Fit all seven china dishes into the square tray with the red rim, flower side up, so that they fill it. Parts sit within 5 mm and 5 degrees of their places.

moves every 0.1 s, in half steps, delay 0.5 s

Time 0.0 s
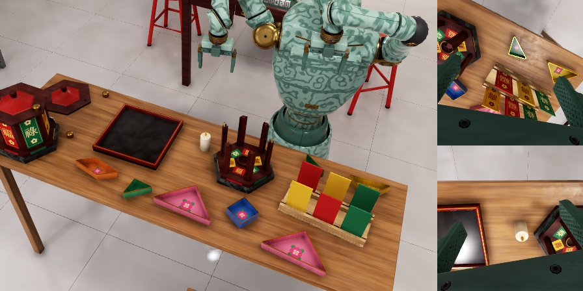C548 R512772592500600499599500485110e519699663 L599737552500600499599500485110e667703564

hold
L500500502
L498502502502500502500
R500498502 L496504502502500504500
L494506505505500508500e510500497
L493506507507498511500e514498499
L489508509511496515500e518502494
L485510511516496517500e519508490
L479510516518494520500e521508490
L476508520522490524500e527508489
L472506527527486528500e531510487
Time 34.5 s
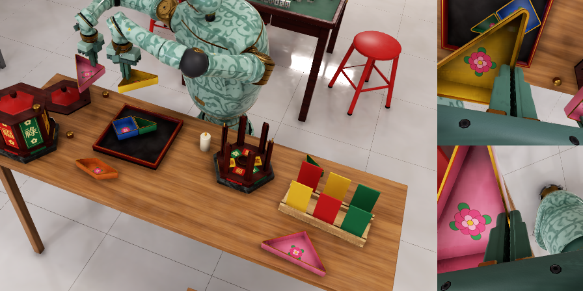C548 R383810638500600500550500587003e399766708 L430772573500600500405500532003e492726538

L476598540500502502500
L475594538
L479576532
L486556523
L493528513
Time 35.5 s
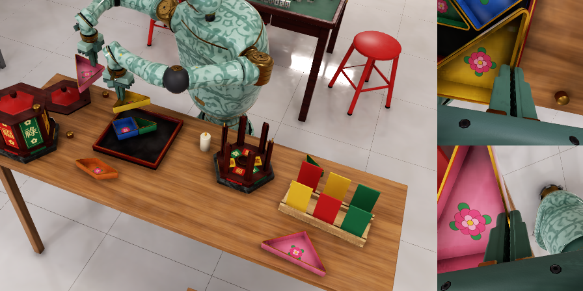C548 R383810639500600500550500587003e399766708 L418813589500600500406500534003e478752549

L502496500
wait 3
L498514498e498502504
L496530496500498500500
L498536496
L500536498
L502532498
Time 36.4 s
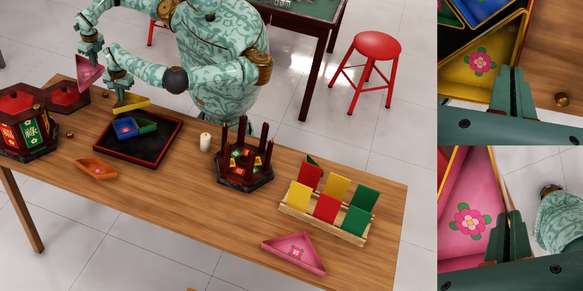C548 R383810639500600500550500587003e399766708 L418814590500600500406500534003e478753549

L504530498
L504526498
L502524500
L502514500
hold
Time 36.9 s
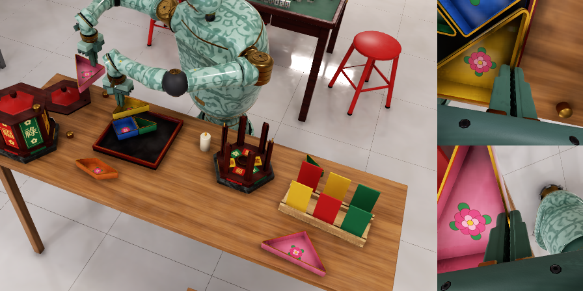C548 R383810638500600500550500587003e400766708 L417823589500600500406500533003e477758550

hold
hold
L500498500500500500515
hold
hold
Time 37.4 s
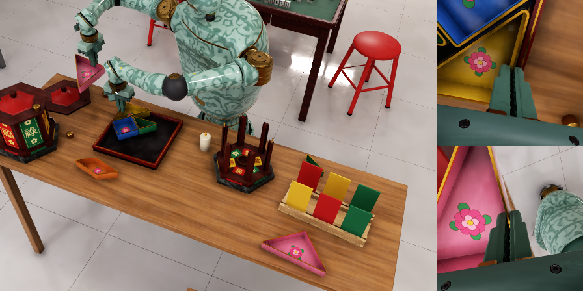C548 R383810639500600500550500587003e400766708 L417828588500600500406500533003e477761550

L502496502
L502486502
L504474498500498500500
L512460481500494500500
R504496498500498500500 L524454460500490500500
R513498485500488500500 L542466434500486498500
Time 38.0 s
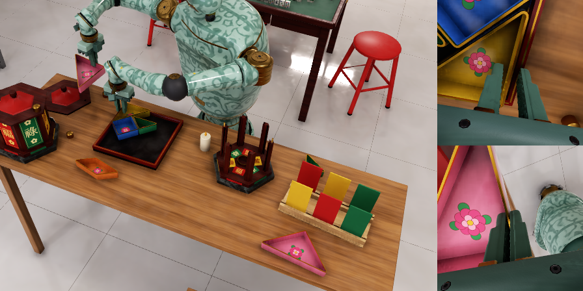C548 R383810639500600500550500587003e400766708 L417828588500600500406500533018e477761550

R523500466498474502500 L556482412500480498512
R537500446498456502500 L561492402500476500500e560478414
R550502431500444500500 L563492402500476500500e567476420
R555502423500440500500 L563492402500476498500
R553502423498438500500 L561492402500476498500
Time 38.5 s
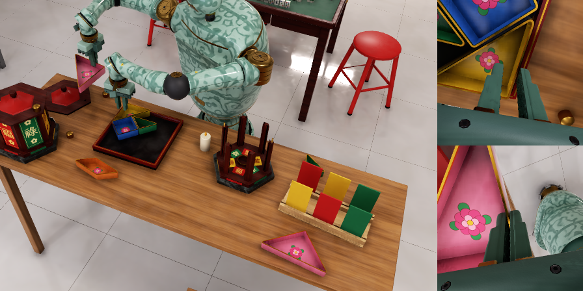C548 R383810638500600500549500587003e399766708 L420821584499600500404499529018e480755545

R553502423498438500500 L563494402500476498500
R555502423498438500500e482514411 L563494402500476498500
R555502423498438500500e486502411 L563494402500476498500
R555502423498440498500e492502410 L561492402500476498500
R555502423498440498500e498502408 L561492402500476498500
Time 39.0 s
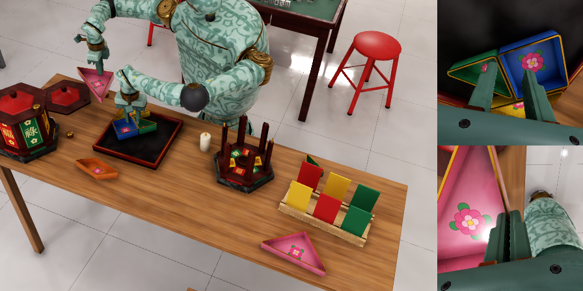C548 R393811624500600500511500599003e393775694 L435817560499600500400499509030e496749523

R555502423498438500500e503506407 L561492402500478500500
R553502425498438500500e510502409 L561492404500478500500
R553502425498438498500 L561492404500476498500
R553502425498440498500e522506410 L561492404498476498500
R553502423500440500500e528504411 L561494404498476498500
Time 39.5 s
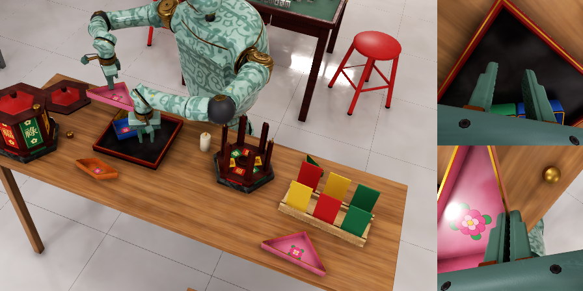C548 R408812603500600500455500589003e389778670 L451816534500600500401500487030e518748509

R555502423498438500500e532502413 L561492402500476500500
R555502423498438498500e539504418 L561490404500478500500
R553504423498438498500e545510420 L561492404498478500500
R551502423498440498500e549506423 L559492404498476498500
R553502423500440498500e555506427 L559492404500476498500
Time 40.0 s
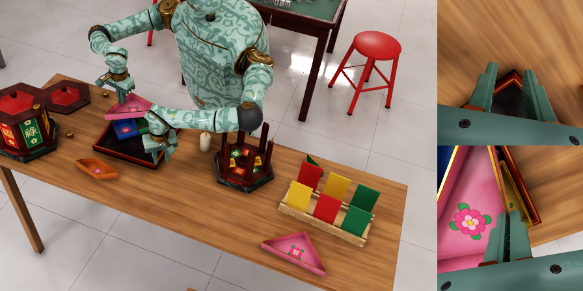C548 R422813582500600500413500550003e392780645 L468814508500600501406500466030e539748503

R551500425498440498500e556498431 L559490404500478500500
R543502440498452498500 L561492404498476500500
R530500457498466500500 L561492404498476500500
R516500478500482498500 L559492404498478500500
R505498493500494498500 L558492408498478498500
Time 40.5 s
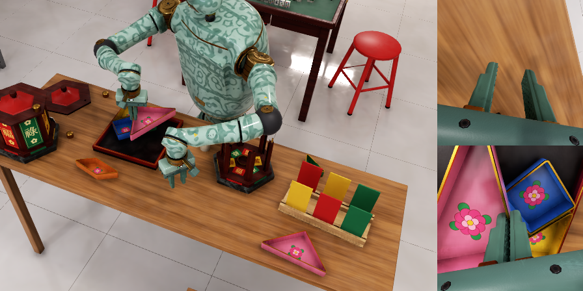C548 R438815560500600500401500489003e406780618 L486812479500600501417501445030e554750502

L547494423498480498500
L533494443498486500500
L517496470498494500500
hold
hold
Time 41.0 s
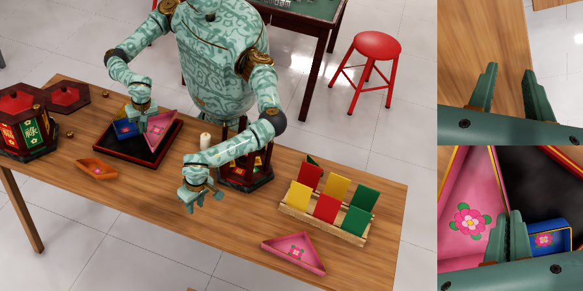C548 R446816548500600500410500457003e414781610 L502810453499600501430500429030e555752502

hold
hold
hold
hold
L498498502
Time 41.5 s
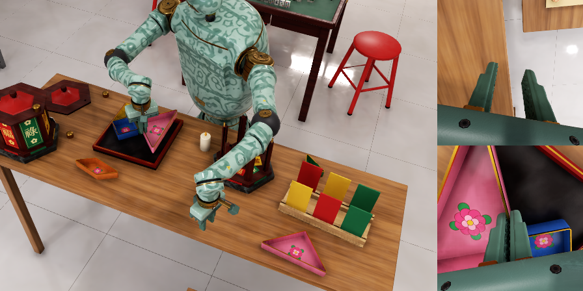C548 R446815548500600500410500457003e414781610 L508809443500600501436500423030e551753501

Le496490500
hold
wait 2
R504512498
R508528497
R506536499
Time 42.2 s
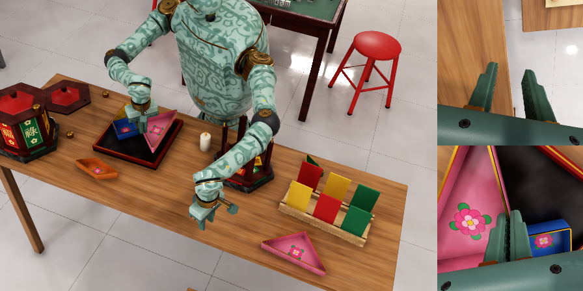C548 R446816548500600500410500457003e414781610 L508809443500600500436500423030e551752502

R502534502
R500532504
R501528506
R498526504
R500522502
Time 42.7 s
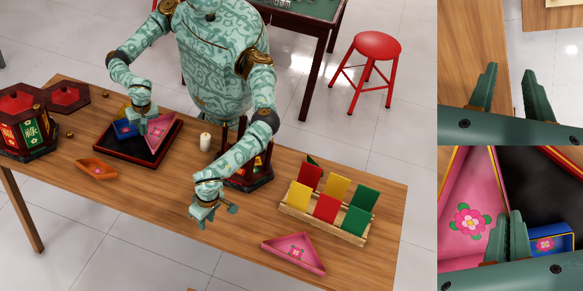C548 R447819547500600500410500457003e416784610 L508809443500600500436500423030e551752502

R502512502
hold
R500500502500500500500
hold
R500500502500500500515
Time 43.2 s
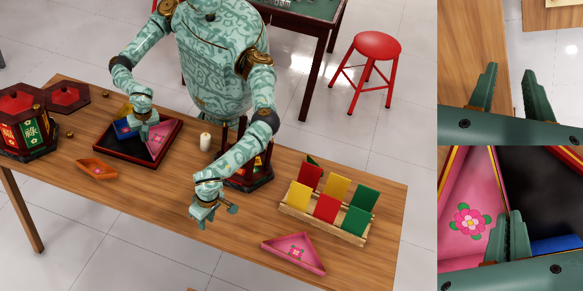C548 R447828548500600500410500457003e418792612 L508809443500600500436500423030e551752502

hold
R500498500
R500496500
R500494500
R500488502
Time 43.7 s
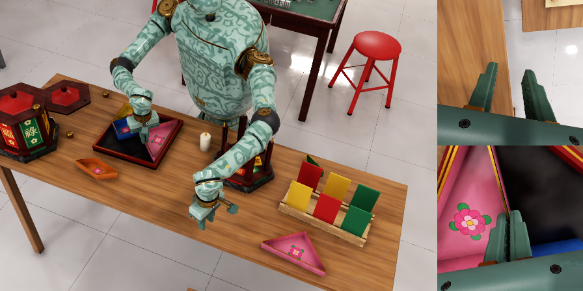C548 R447829548501600500410501457005e418792612 L508809443500600500436500423030e551752502

R498476502
R490458505500510502500
R479444508500522500500
R457448514500540500500
R439460518500556500512e458460524
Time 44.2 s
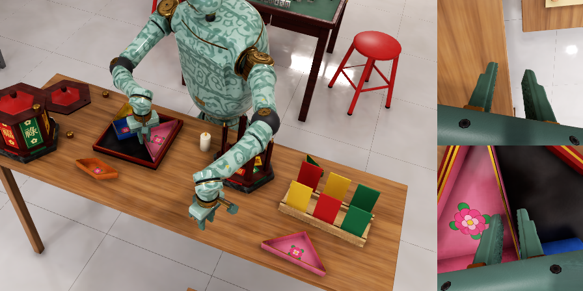C548 R447828548501600500410501457018e417791612 L508809443500600500436500423030e551752502

R434466520500564500500
R432466520500566500500
R432466520500564500500
R434468522500564500500
R434468522500564500500
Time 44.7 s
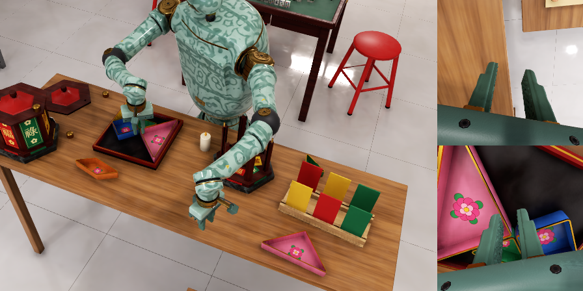C548 R440818550500600500403500477018e412782613 L508809443500600500436500423030e551752502

R432468520500564500500
R432466520500564500500
R432466520500564500500
R434468520500564500500
R434470520500564502500
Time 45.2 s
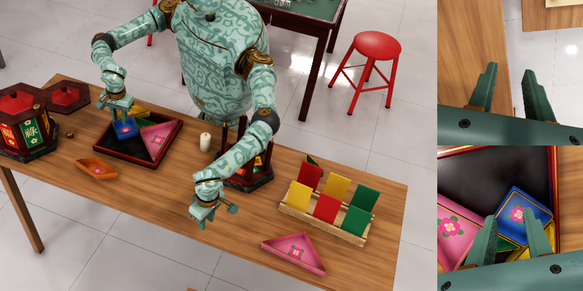C548 R420808555500600500409500542030e399769624 L508809443500600500436500423030e551752502

R434472520500564502500
R434472520500564500500
R434474520500564500500
R436476520500562500500
R447480517500550500500
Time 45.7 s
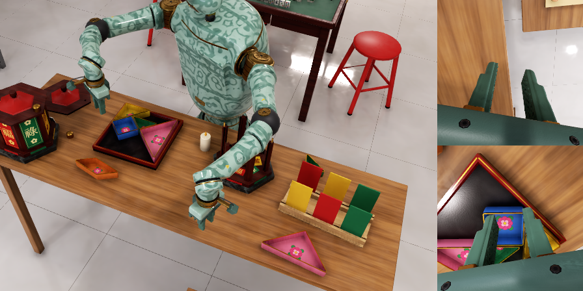C548 R402800560500600500449500586030e394759632 L508809443500600500436500423030e551752502

R461484512500536502500
R480492506500520502500
R494496503
hold
hold
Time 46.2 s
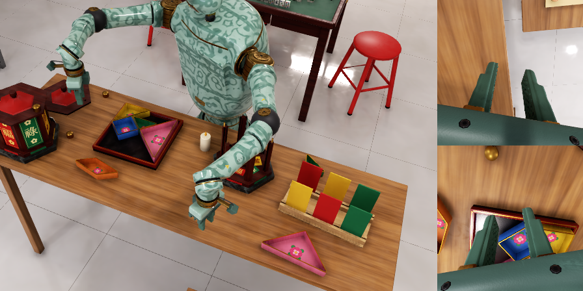C548 R386794565501600500498500600030e392753636 L508809443500600500436500423030e551752502

hold
B499507506
B497518517
B494531529
B492540537
B491546542
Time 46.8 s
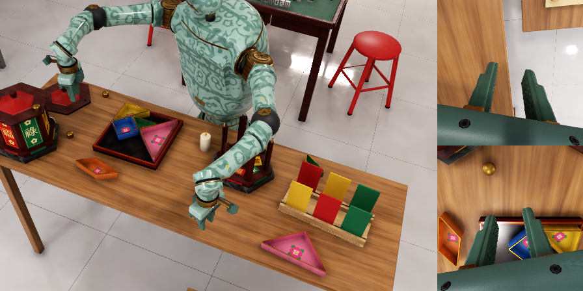C548 R382793566500600500511500599030e392751637 L508809443500600500436500423030e551752502

B490547544
B491544541
B492537535
B495527525
B497514514
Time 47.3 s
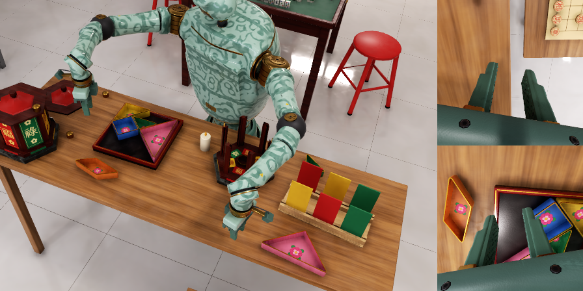C548 R405793542500600500500500600030e407751614 L543809433500600500445500417030e579752496

hold
hold
hold
hold
hold
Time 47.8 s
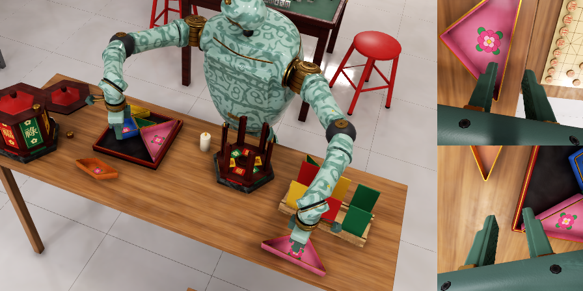C548 R432793520500600500489500599030e425751593 L581810427499600500454500411030e608752493

hold
hold
hold
R498500500500502500500 L500502502
R486512501500514500500 L498514502
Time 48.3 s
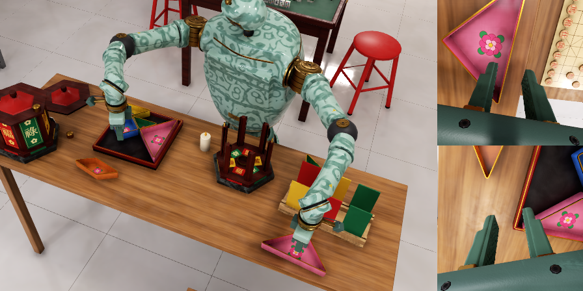C548 R432793520500600500489500599030e426751591 L581809427500600500455500411030e610752493

R472526503500528500500 L496530502
R454544502500544500500 L492554505
R442554501500556500500 L491572507
R436562502498562500500 L492574505
R436558504498562502500 L494564503
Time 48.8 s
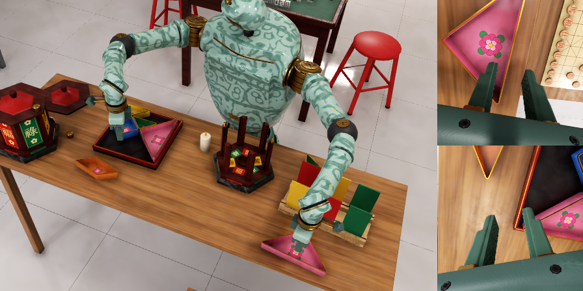C548 R431793520500600500490500600030e426751591 L581810428500600500455500411030e610752493

R446548505500550502500 L498548502
R462534502500536500500 L500534502
R482516500498520500500
L502504502500500500470
R500498502
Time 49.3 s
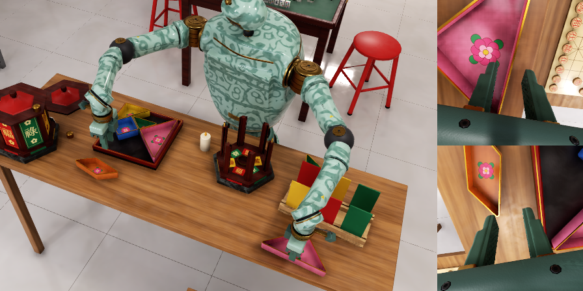C548 R415808520500600500541500591030e425758592 L579828428500600500455500411030e608760493

hold
hold
hold
hold
R508520497 L500486500
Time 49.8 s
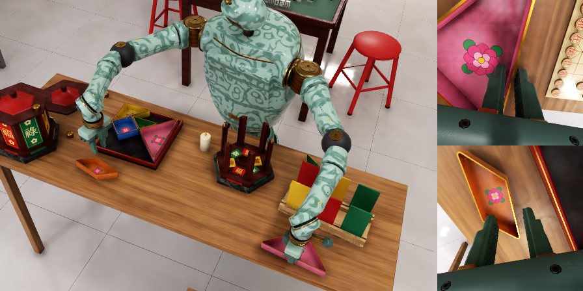C548 R410813520500600500557500582030e425760592 L579832428500600500455500411003e608763493

R513546491 L498472500
R517570488 L484454501
R515580491 L464442505e486468497
R508568497 L433448512e467468495
R504548500 L409462518500502500500e451478490
R500524500 L398470524e445484493
R500508502500500500470 L398472527500502500500e443486495
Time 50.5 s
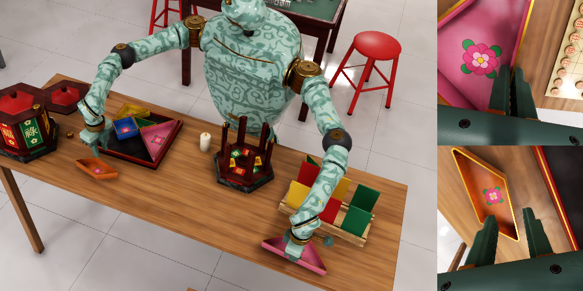C548 R412820519500600500556500583030e426765590 L578829428500600500455500411004e608761493

L401470533e445484497
L403470537500502500500e446482501
L404470543e448482503
L406468549500504500500e450480505
L411468556e454478506
